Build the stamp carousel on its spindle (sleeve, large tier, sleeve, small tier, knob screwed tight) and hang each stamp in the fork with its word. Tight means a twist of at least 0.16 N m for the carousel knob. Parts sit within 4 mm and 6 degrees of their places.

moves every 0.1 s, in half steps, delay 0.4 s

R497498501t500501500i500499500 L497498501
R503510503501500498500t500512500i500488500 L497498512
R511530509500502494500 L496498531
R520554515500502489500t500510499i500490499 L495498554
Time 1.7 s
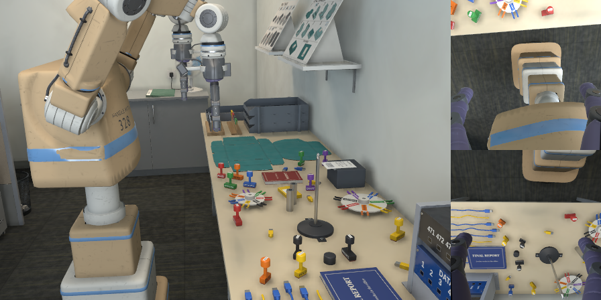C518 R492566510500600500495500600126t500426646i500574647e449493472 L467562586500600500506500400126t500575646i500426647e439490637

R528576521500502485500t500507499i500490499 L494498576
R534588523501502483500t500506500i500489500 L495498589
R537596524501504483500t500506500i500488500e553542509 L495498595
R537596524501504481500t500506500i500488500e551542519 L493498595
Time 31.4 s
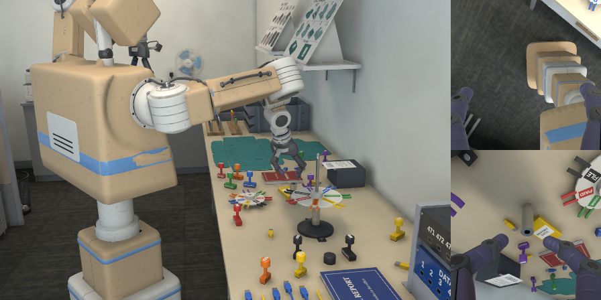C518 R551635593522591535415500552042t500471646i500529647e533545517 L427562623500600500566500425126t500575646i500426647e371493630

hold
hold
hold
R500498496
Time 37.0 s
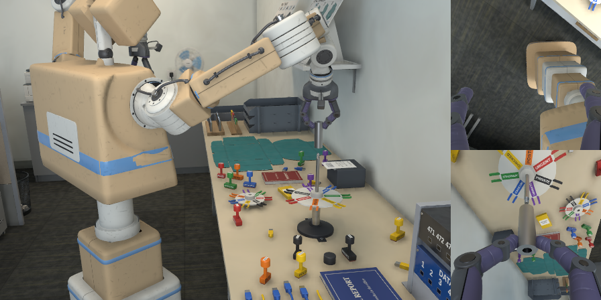C518 R564582549509591541402500521016t500485646i500518646e532519471 L427562623500600500566500425126t500575646i500426647e371493630

R499518497501500503500
R499524497501500503500
R499530497
R498534499
R497548501
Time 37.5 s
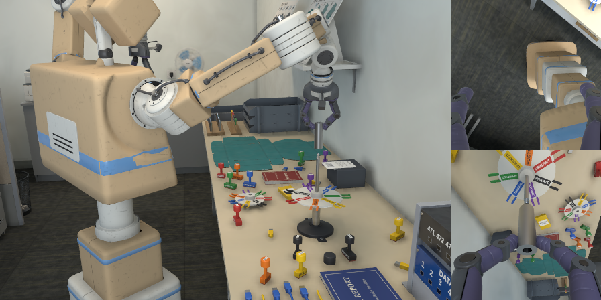C518 R565583548508591541402499520016t500485646i500518646e532519471 L427562623500600500566500425126t500575646i500426647e371493630

R496562498
R496574498e520548500
R496580498e520554500
R498576499
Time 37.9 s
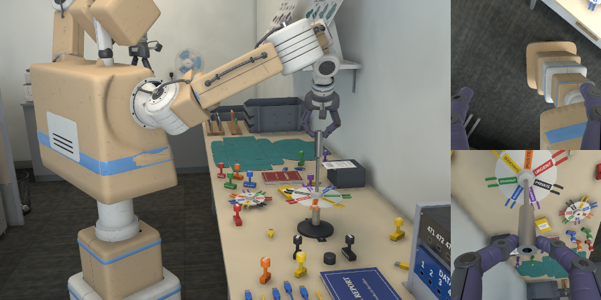C518 R565589548506591541402498520016t500485646i500518646e534522470 L427562623500600500566500425126t500575646i500426647e371493630

R496570498
R496546498
R496526498
hold
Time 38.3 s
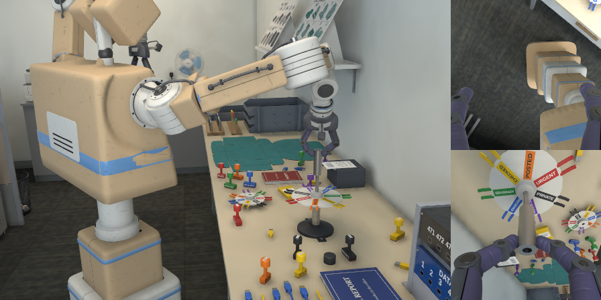C518 R565605548506591541402498520016t500485646i500518646e537531470 L427562623500600500566500425126t500575646i500426647e371493630

R498500499
hold
hold
Rt500512495i500482493
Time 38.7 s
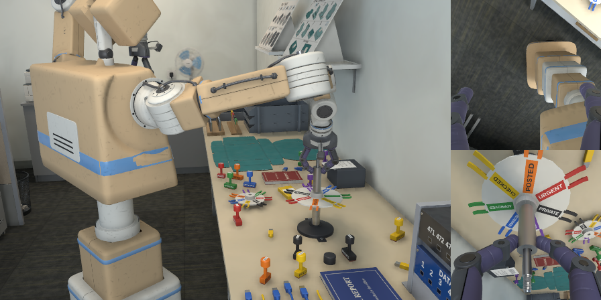C518 R565616548506591541402498520016t500485646i500518646e539537470 L427562623500600500566500425126t500575646i500426647e371493630

Rt500504499i500494498
R498496499t500499500i500501500
Rt500497500i500503500
Rt500495500i500504500
Rt500488500i500510500
Rt500490500i500507500
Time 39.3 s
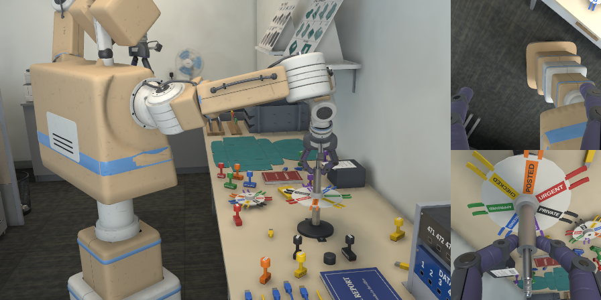C518 R565616548507591541402498520017t500484646i500518646e539537470 L427562623500600500566500425126t500575646i500426647e371493630

Rt500494500
R496494498i500501500
R496482494
R496468494t500497500i500503500
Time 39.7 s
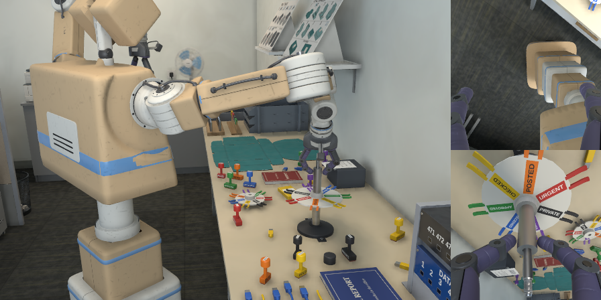C518 R565616548507591541402498520025t500480646i500522646e539537470 L427562623500600500566500425126t500575646i500426647e371493630

R499452508
R499440528t500497500i500503500
R499442554500498500500
R493456573500494500500
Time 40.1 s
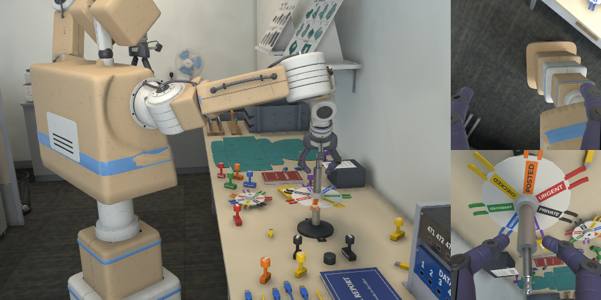C518 R565615548507591541402498520039t500472646i500528646e539537470 L427562623500600500566500425126t500575646i500426647e371493630

R476490577500486500500
R460522570498478499500e503500564
R446548562501472498500e505514556
R437562558501468498500
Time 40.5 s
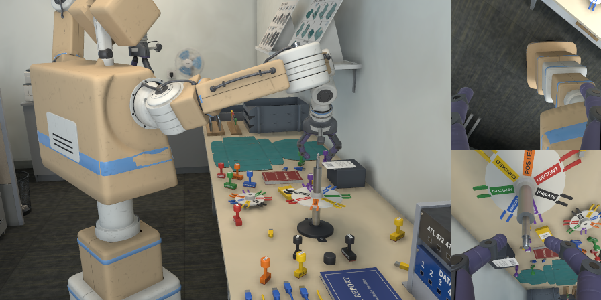C518 R565606551507591542402498520045t500469646i500530646e538532474 L427562623500600500566500425126t500575646i500426647e371493630

R431570556501466498500
R430570558503466499500
R433566556503468499500
R432568558503466499500
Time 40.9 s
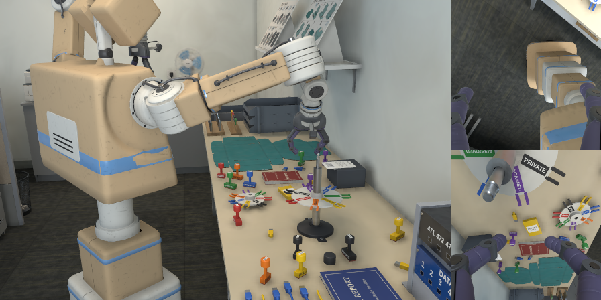C518 R558608568501591541400498506046t500468646i500531646e538531488 L427562623500600500566500425126t500575646i500426647e371493630

R433568556501466498500
R432570558501468498500
R433566556501468498500
R436564554502470501500
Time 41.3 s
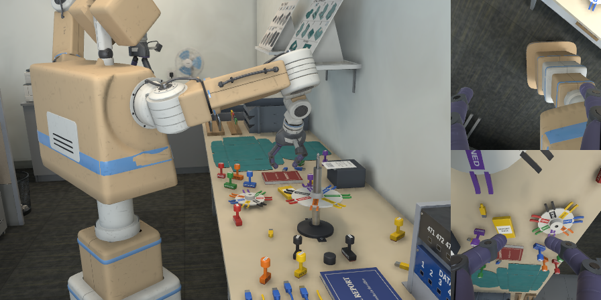C518 R543623580491591541402499481046t500468646i500531646e539539500 L427562623500600500566500425126t500575646i500426647e371493630

R447554545502474501500
R460538533503480499500
R479518515
R492504503
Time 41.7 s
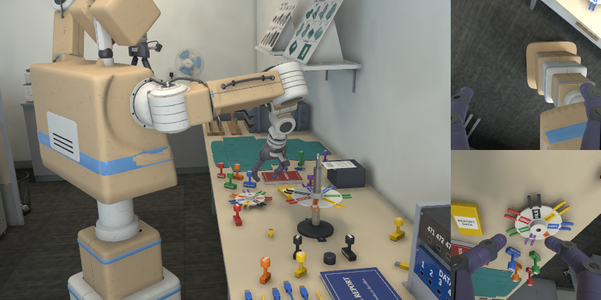C518 R529638592483591538409500458046t500468646i500531646e535548515 L427562623500600500566500425126t500575646i500426647e370493630

R499498497500500500500
hold
hold
hold
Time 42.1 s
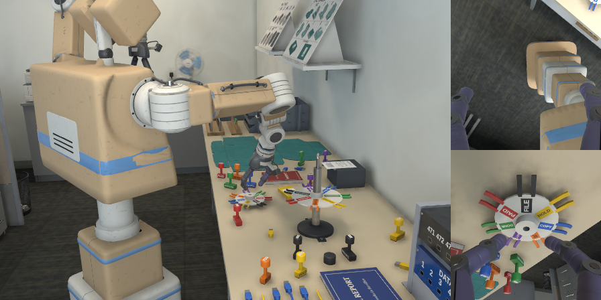C518 R521647599477591535416500445046t500468646i500531646e529555525 L427562623500600500566500425126t500575646i500426647e370493630

hold
R502496496
hold
hold
R501498498
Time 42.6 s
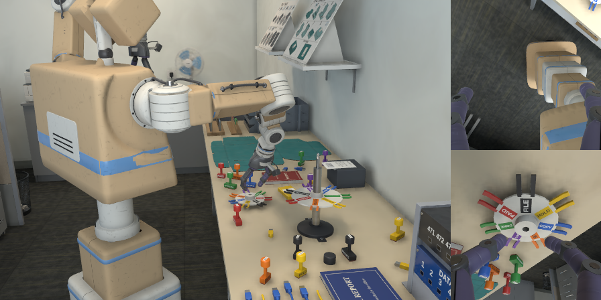C518 R521647599477591535416500445046t500468646i500531646e529555525 L427562623500600500566500425126t500575646i500426647e370493630

hold
hold
R496506500
R492518503
R488530508
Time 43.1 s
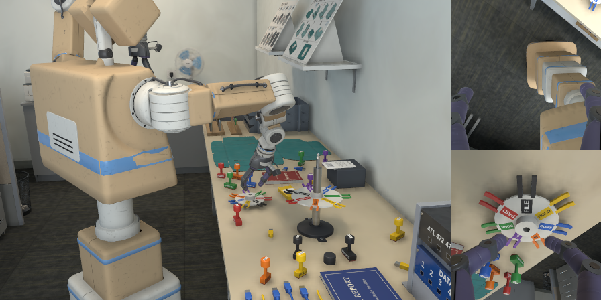C518 R521647599477591535416500445046t500468646i500531646e529555525 L427562623500600500566500425126t500575646i500426647e370493630

R486536512t500505500i500495500
R490534513
R492528510t500505500
R494514504t500505500i500495500
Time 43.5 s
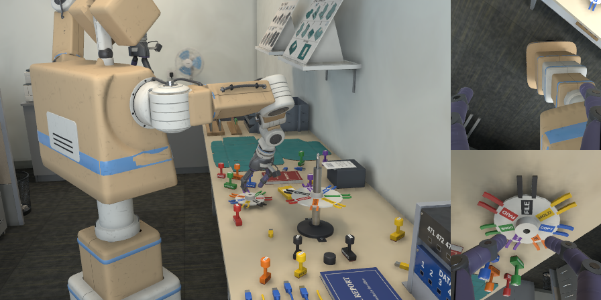C518 R521649600477591535416500445046t500468646i500531646e529557526 L427562623500600500566500425126t500575646i500426647e370493630

Rt500505500i500496500
Rt500505500i500496500
Rt500501500i500499500
Rt500507497i500488496
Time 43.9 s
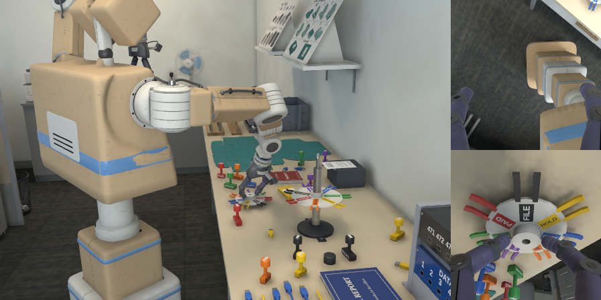C518 R518657603477591535416499445037t500473646i500527646e525563530 L427562623500600500566500425126t500575646i500426647e370493630

Rt500514494i500477491
R500496496t500519492i500471488
R500482494t500516494i500476491
R504464491t500510497i500484495e509472493
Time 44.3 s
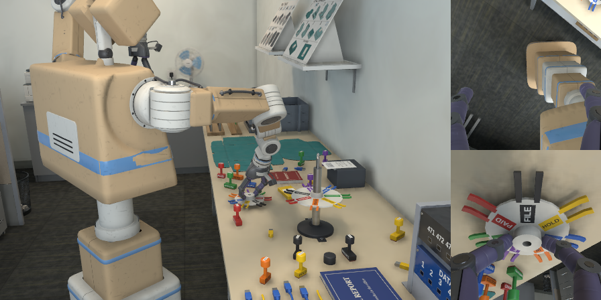C518 R518657603477591535416500445032t500477646i500525647e525563530 L427562623500600500566500425126t500575646i500426647e370493630

R509444484t500507498i500488497e516456483
R515426474t500508498i500486496e523446471
R525414465t500511497i500483495e527440461
R532408459t500513496i500480493e526436454
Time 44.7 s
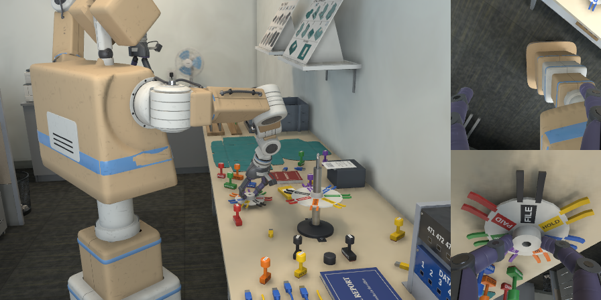C518 R518656603477591535416500445028t500478645i500523646e525562530 L427562623500600500566500425126t500575646i500426647e370493630

R535404454t500515495i500478492e521434450
R535404452t500517494i500475490e518438447
R535404454t500519492i500472488e510440450
R535406454t500518493e504442454
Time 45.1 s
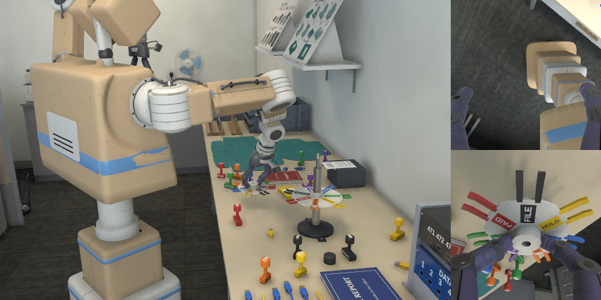C518 R522643598477591535416500446029t500478646i500523646e530551523 L427562623500600500566500425126t500575646i500426647e370493630

R535406454
R536402455
R537404453
R538410451
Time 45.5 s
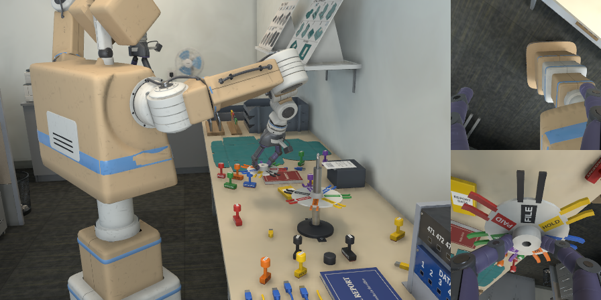C518 R530623589477591536416500446028t500478646i500523646e535538512 L427562623500600500566500425126t500575646i500426647e370493630

R546428443
R554446434500500500500
R560468425
R564484419e505504467
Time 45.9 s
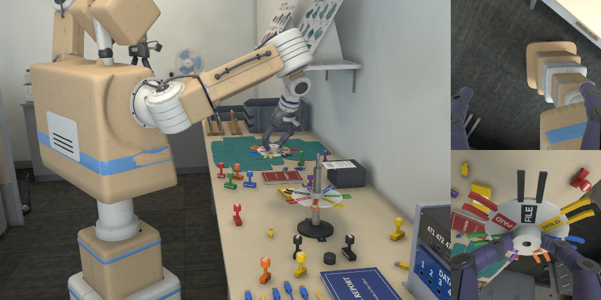C518 R538604580477591536416500446028t500479645i500523646e534526501 L427562623500600500566500425126t500575646i500426647e371493630

R565492417e509516478
R565494417e508516486
R552494433e504510500
R538496451e503508508
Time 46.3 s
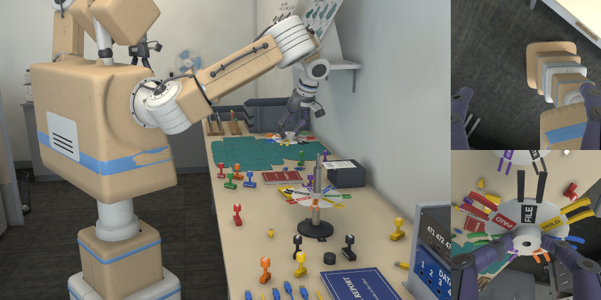C518 R549592567477590536416500446028t500479645i500523646e534521492 L427562623500600500566500425126t500575646i500426647e371493630

R518496473
R504498491
hold
hold
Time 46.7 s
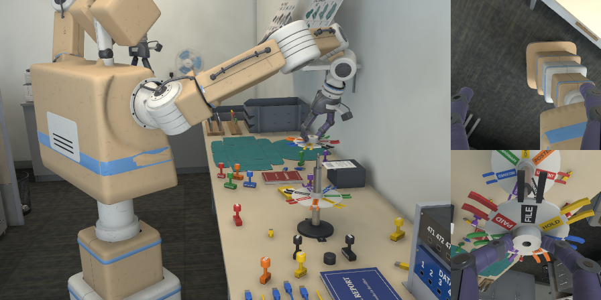C518 R562591551477590536416500446028t500479645i500523646e535523487 L427562623500600500566500425126t500575646i500426647e370493630

hold
hold
R494496500
R493498501
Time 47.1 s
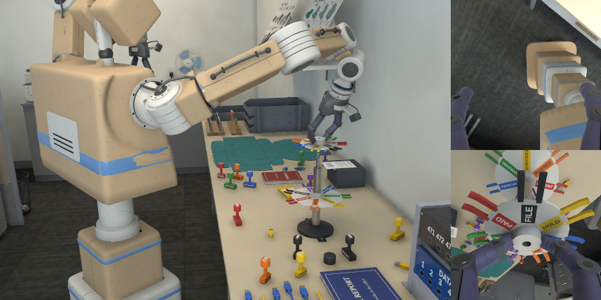C518 R565591548477590536416500446028t500479645i500523646e535524488 L427562623500600500566500425126t500575646i500426647e371493630

hold
hold
hold
R497500501
R497504501
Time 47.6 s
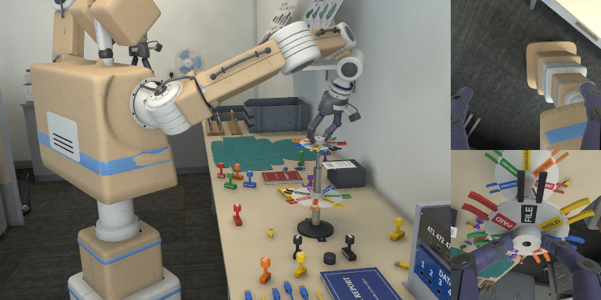C518 R565591548477591536416500446028t500479645i500523646e535524488 L427562623500600500566500425126t500575646i500426647e371493630

R497514501
R497522501498500499500
R497528501
R497532501
R498540499
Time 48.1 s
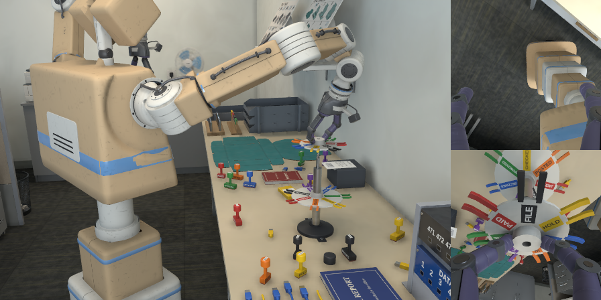C518 R565592548477591536416500446028t500479645i500523646e536524488 L427562623500600500566500425126t500575646i500426647e371493630

R496544498
R496536498
R496524498
hold
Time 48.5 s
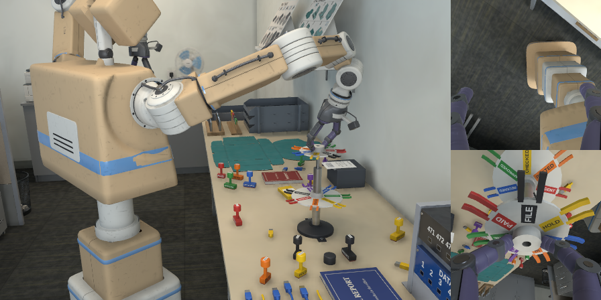C518 R565598549477591535416500446028t500479645i500523646e537528488 L427562623500600500566500425126t500575646i500426647e371493630

hold
hold
hold
Rt500509497i500485495
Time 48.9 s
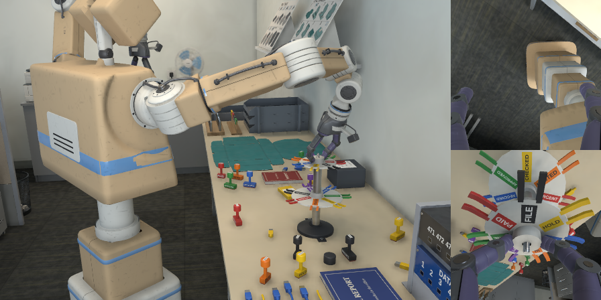C518 R565606549477591535416500446028t500479645i500523646e539532486 L427562623500600500566500425126t500575646i500426647e370493630

Rt500499500i500499500
Rt500498500i500502500
Rt500496500i500504500
Rt500494500i500506500
Rt500493500i500506500
Rt500494500i500506500
R498494499t500496501i500505501
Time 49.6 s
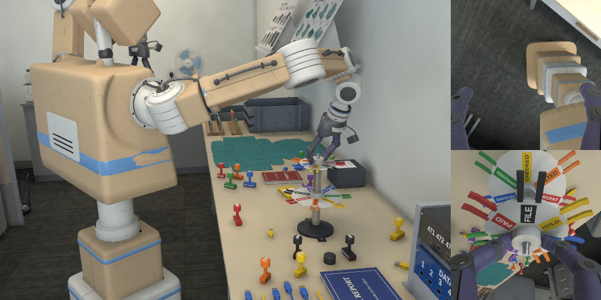C518 R565607549477591535416500446032t500476646i500525646e539532486 L427562623500600500566500425126t500575646i500426647e371493630

R500482494t500497501
R502464486t500497500
R503438473t500499500i500500499
R500420463t500501500i500499500
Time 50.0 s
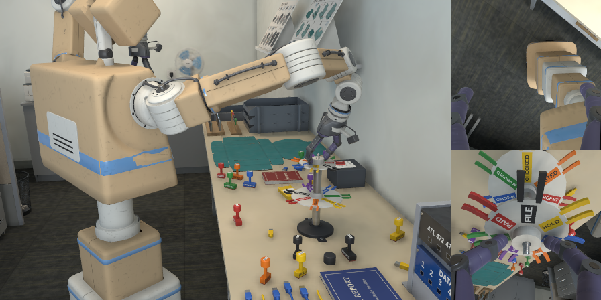C518 R565607549477591535416500446045t500469646i500530646e539532486 L427562623500600500566500425126t500575646i500426647e371493630

R498422454t500502500i500498500
R495440446
R494484437i500499500
R494526430
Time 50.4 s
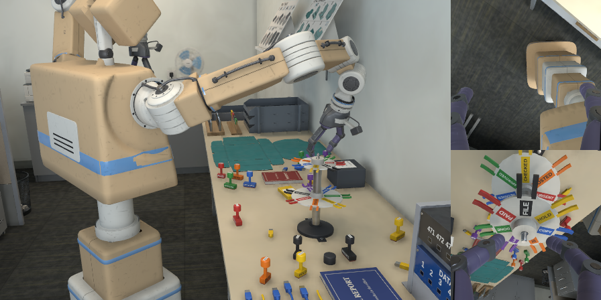C518 R566598545477591535416500446050t500466646i500532646e537529485 L427562623500600500566500425126t500575646i500426647e371493630

R495558424
R494574422500498500500
R494580426
R495576435496494498500
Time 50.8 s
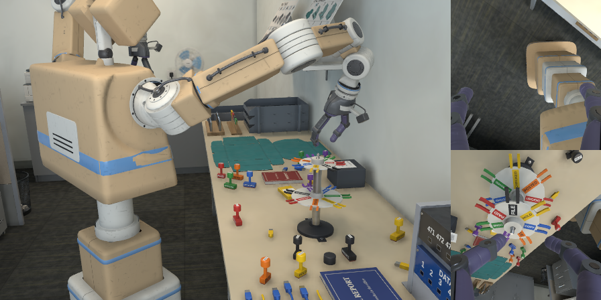C518 R566590533477591535416500446047t500468646i500531647e535523478 L427562623500600500566500425126t500575646i500426647e371493630

R496568448493488495500
R496562464490480492500e509528504
R496558474487472490500e513526516
R496554483486468488500e513520525
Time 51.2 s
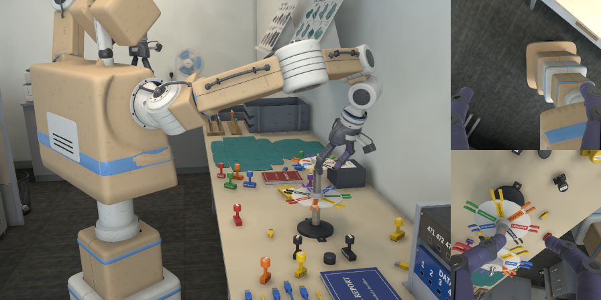C518 R566604519477591536417500445047t500468646i500531647e535531464 L427562623500600500566500425126t500575646i500426647e371493630

R496552490486466486500e511518524
R496552490486466486500e510520522
R496552490487466484500e509522519
R496552490490464483500e507524509
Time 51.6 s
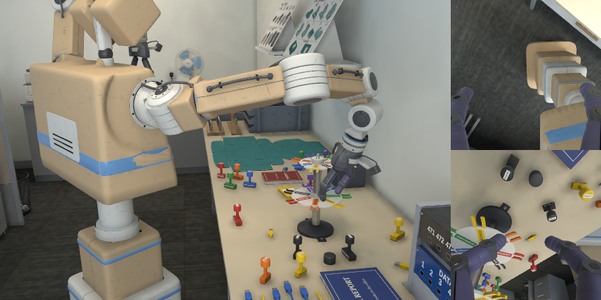C518 R566620510477594525427500432047t500468646i500531647e537537463 L427562623500600500566500425126t500575646i500426647e371493630

R494550489490466483500e506526502
R495552487491466481500e504532502
R496550488492468482500e503530499
R496548490494468482500e501534492
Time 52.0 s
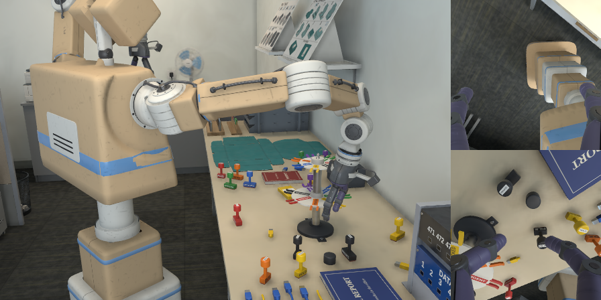C518 R566631507483598511446500416047t500468646i500531647e539541467 L427562623500600500566500425126t500575646i500426647e371493630

R495538491495474485500e500526496
R497528492498480488500e500512496
R497512497e498506499
Re499502502
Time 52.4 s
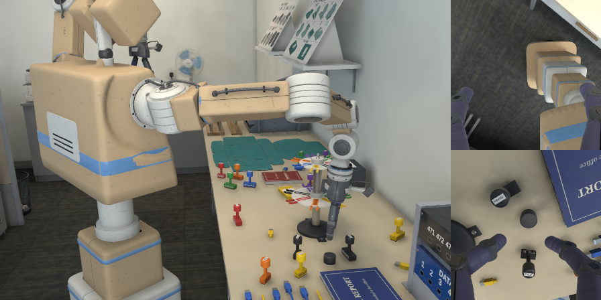C518 R566643505494600502468500405047t500468646i500531647e540547466 L427562623500600500566500425126t500575646i500426647e371493630

R496496500500500500500
R497496501
R497498501
R497508501
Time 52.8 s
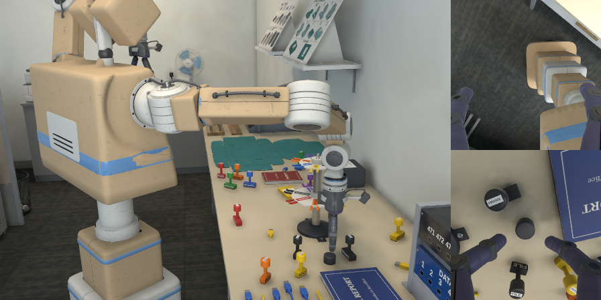C518 R566649503500600501480500402047t500468646i500531647e539551465 L427562623500600500566500425126t500575646i500426647e371493630

R497518503498500499500
R497530503
R497540501t500505500i500495500
R497538501
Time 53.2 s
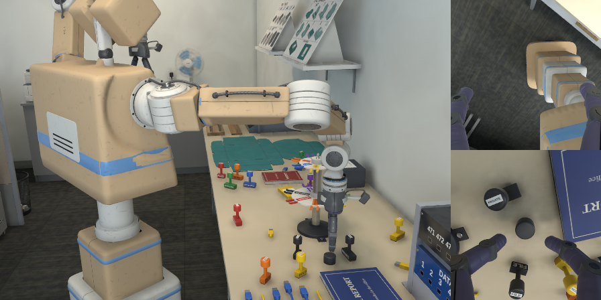C518 R566649503500600500480500402047t500468646i500531647e539551465 L427562623500600500566500425126t500575646i500426647e371493630

R496530500t500505500i500495500
R496514498t500505500i500495500
Rt500505500i500495500
Rt500505500i500495500
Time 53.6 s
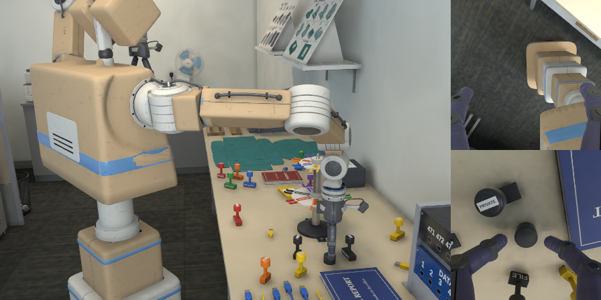C518 R566655504500600499480499402045t500469646i500530647e540554468 L427562623500600500566500425126t500575646i500426647e371493630

Rt500505500i500495500
Rt500504499i500494499
Rt500511496i500483494
Rt500517492i500473488
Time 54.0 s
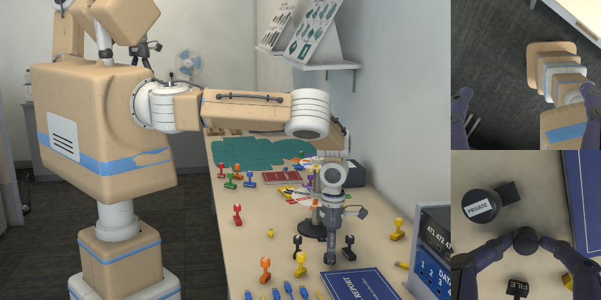C518 R565660504500600500480500402031t500476646i500524647e540556469 L427562623500600500566500425126t500575646i500426647e371493630

Rt500519492i500471487
R497496501t500519492
hold
hold
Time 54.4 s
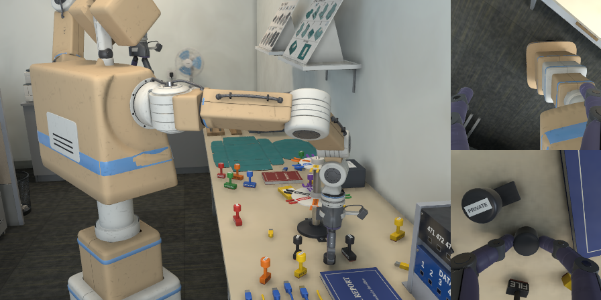C518 R565660504500600500480500402026t500479646i500522647e540556469 L427562623500600500566500425126t500575646i500426647e371493630

Ri500472488
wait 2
R498482499
R498464499
R497442501501498498500
R494428500500496500500
R493418497500492500500
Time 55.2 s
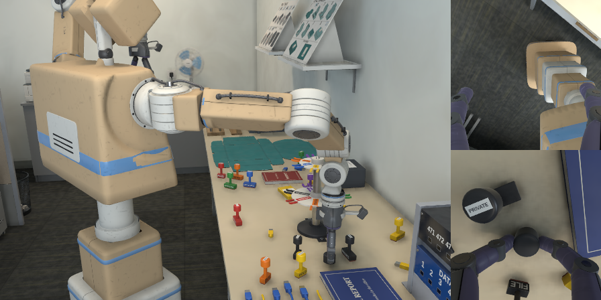C518 R565660504500600500480500402025t500479645i500521646e540556469 L427562623500600500566500425126t500575646i500426647e371493630

R493412497500488500500
R491408501498484499500
R489410506498482499500
R490408518499480497500e495454507
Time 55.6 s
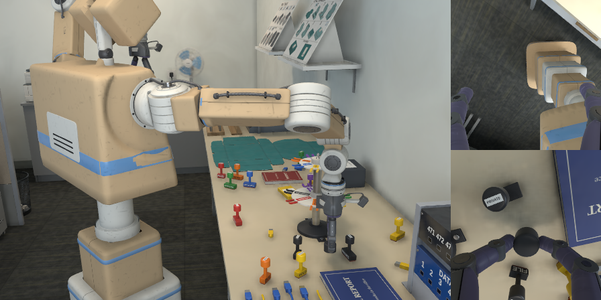C518 R565649504501600500481500402025t500479645i500521646e539551465 L427562623500600500566500425126t500575646i500426647e371493630

R491414527499478497500e496444520
R492414536499476497500e495438528
R493416538499474497500e492438534
R494418545500474500500e490436544
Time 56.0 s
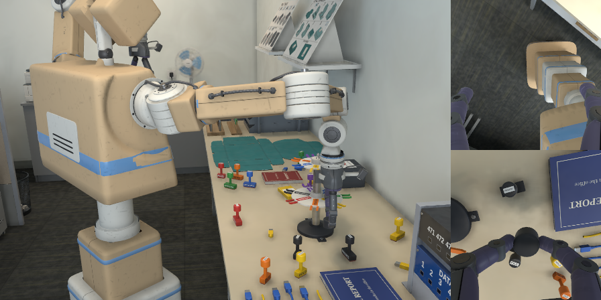C518 R564631504502600500492500400025t500479645i500521646e537544460 L427562623500600500566500425126t500575646i500426647e371493630

R494426550499474502500e491442553
R496432561498474504500e493448569
R499440569498474506500e489448582
R502450577498474506500e487458594
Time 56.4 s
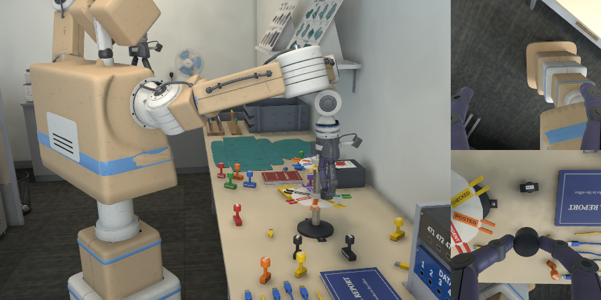C518 R563614510504600501509500400025t500479645i500521646e536532464 L427562623500600500566500425126t500575646i500426647e371493630

R505456582498472504500e485470602
R506472589499470502500e484486606
R509482593500470500500
R508490579501474498500
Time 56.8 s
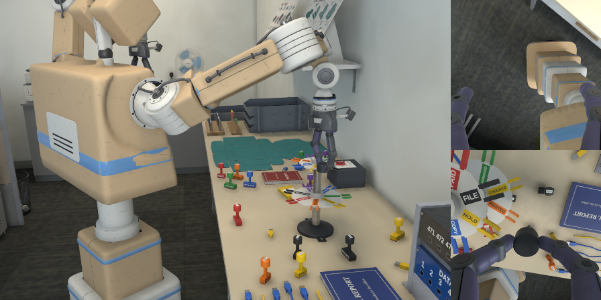C518 R562600522501600500527500404025t500479645i500521646e534520477 L427562623500600500566500425126t500575646i500426647e371493630

R505494561503480499500
R500496530
R499498508501496498500
R499496497501500498500
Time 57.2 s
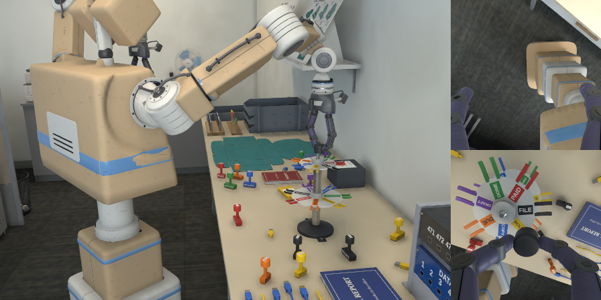C518 R564594541499600499547499412025t500479645i500521646e530516499 L427562623500600500566500425126t500575646i500426647e371493630

hold
R497498497
hold
R497500497
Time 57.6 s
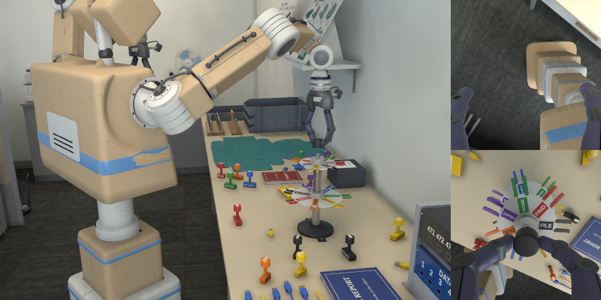C518 R565593549500600500555500416025t500479645i500521646e527517508 L427562623500600500566500425126t500575646i500426647e370493630

R497504497
R497510497
R498516499502500501500
R498520499
